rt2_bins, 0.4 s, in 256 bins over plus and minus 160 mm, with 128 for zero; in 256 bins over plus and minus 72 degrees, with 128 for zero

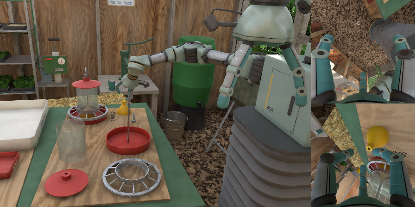R 558 -672 128, 21 -54 -82, 66 69 -29, 51, tips 0 -34 146, 29 17 146, -29 17 147. L 369 261 468, 0 0 -100, 0 -100 0, 142, tips 0 82 147, 71 -41 147, -71 -41 147. Base. Camera 618 672 616, -16 -91 -37, -99 15 5

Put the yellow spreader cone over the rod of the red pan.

0 129 130 111 128 128 127 163 128 128 128 128 128 128 128 128 128 128 128 128 128 128 128 0 128 128 128 128 128 128 128 128 128 128 128 128
